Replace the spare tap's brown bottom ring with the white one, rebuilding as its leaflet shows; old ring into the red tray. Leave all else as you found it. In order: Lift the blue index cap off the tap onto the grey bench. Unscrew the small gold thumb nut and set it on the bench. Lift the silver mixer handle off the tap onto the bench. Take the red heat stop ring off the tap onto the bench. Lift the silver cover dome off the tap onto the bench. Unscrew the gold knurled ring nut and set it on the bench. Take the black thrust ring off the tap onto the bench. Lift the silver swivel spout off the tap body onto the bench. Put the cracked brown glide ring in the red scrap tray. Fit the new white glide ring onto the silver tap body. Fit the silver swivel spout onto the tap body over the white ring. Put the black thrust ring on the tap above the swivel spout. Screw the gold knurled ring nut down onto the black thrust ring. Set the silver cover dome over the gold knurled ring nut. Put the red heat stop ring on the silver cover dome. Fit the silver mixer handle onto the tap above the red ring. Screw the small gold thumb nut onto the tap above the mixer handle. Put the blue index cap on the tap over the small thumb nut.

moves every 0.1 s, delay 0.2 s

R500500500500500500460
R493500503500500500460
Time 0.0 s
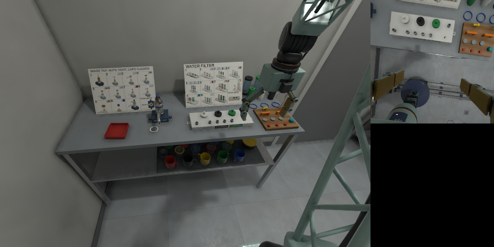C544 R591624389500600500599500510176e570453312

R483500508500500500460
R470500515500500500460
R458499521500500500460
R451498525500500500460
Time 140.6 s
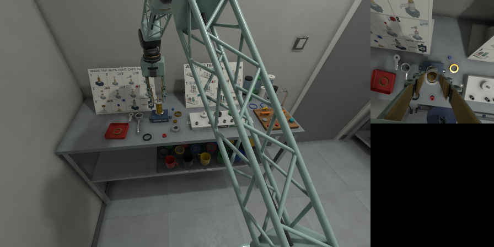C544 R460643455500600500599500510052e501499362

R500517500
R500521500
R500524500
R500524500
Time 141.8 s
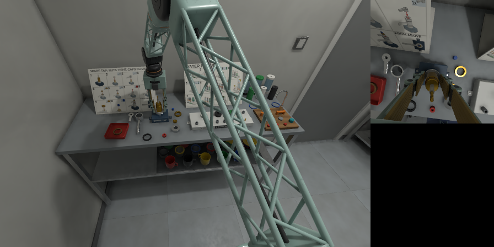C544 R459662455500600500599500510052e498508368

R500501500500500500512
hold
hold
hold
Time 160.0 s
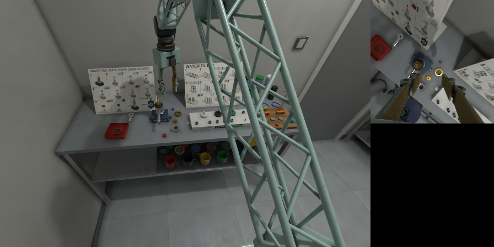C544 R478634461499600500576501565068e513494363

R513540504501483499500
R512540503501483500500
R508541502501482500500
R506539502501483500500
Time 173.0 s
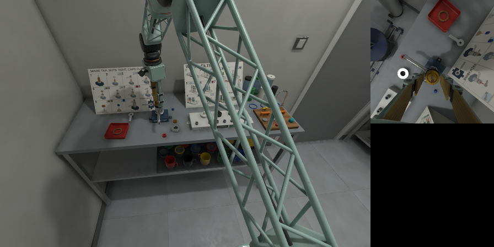C544 R459647455500600500442500581057e500500363

R500499500500459500500
R500500500500460500500
R500501500500460500500
R500500500500459500500
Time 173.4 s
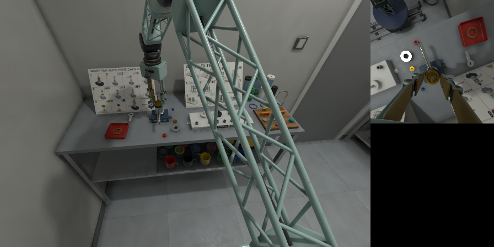C544 R459647455500600500406500534057e500500363

R500500500500462500500
R500500500500477500500
R500500500
hold
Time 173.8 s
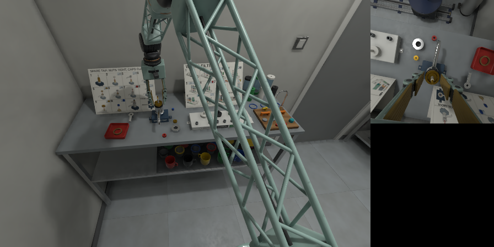C544 R459647455500600500402500479057e500501363

R500500500500501500460
R500500500500500500460
R500500500500500500460
R500500500500500500460
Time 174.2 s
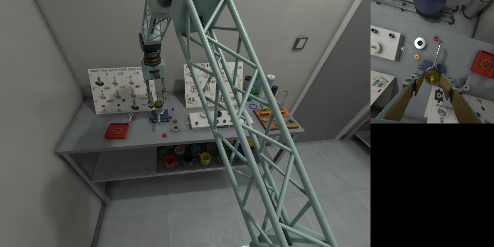C544 R459647455500600500403500477056e500501363

R500500500500500500490
R500500500500500500490
R500500500500500500490
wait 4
R500500500500517500500
R500500500500534500500
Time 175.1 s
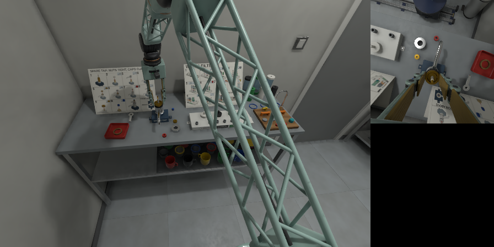C544 R459647455500600500403500477048e500501363

R500500500500541500500
R500500500500541500500
R500500500500541500500
R500500500500541500500
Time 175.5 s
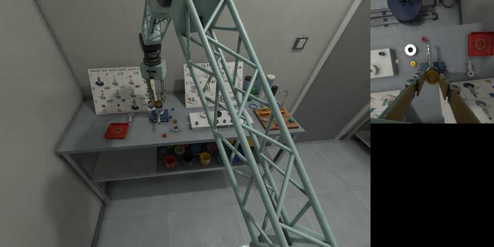C544 R459647455500600500403500523048e500501363

R500500500500541500500
R500500500500541500500
R500500500500541500500
R500500500500541500500
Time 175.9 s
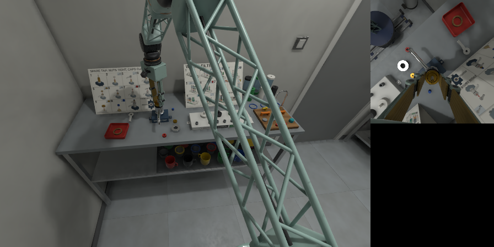C544 R459647455500600500433500574048e500501363

R500500500500541500500
R500500500500541500500
R500500500500541500500
R500500500500541500500
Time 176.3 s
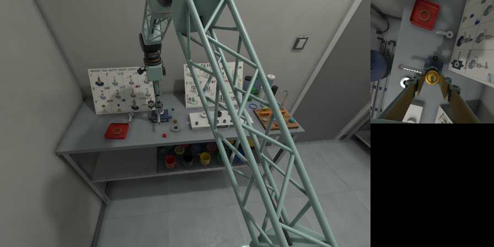C544 R460647455500600500486500599048e500500363

R500500500500541500500
R500500500500541500500
R500500500500541500500
R500500500500541500500
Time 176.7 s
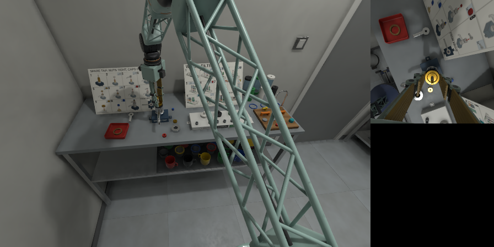C544 R460647455500600500545500589048e500500363

R500500500500541500500
R500500500500541500500
R500500501500541500500
R500500501500541500500
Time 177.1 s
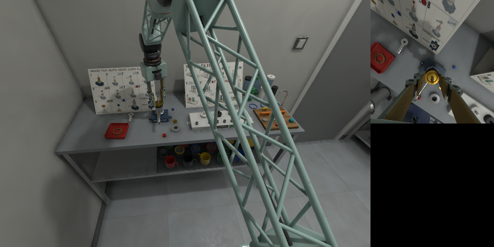C544 R459647455500600500588500548048e500500363

R500500501500541500500
R500500500500541500500
R500500500500541500500
R500501501500541500500
